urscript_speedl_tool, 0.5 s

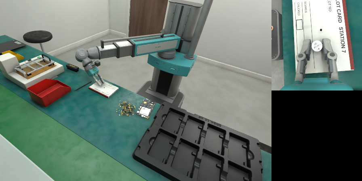R -166 570 735, 61 69 -39, -54 0 -84, 19. Camera 1348, 5 64 77, 100 -8 0

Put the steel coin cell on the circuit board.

speedl(in_tool([0.012, 0.000, -0.012, 0.00, 0.00, 0.00]), a=5)
rq_move(255)
